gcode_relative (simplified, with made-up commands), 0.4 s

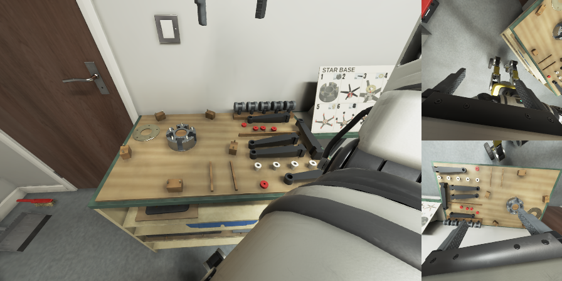R 361 -304 445, 1 -8 -100, 32 95 -7, 110. L 295 235 486, 0 0 -100, 0 -100 0, 110. Base. Head -38 43. Camera 105 -51 450, 58 -45 -68, -62 -79 0

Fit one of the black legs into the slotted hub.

T1 G91 G1 X-15.2 Y-30.2 Z-1.8 A-3.8 B-3.8 C-21.9 S110.0
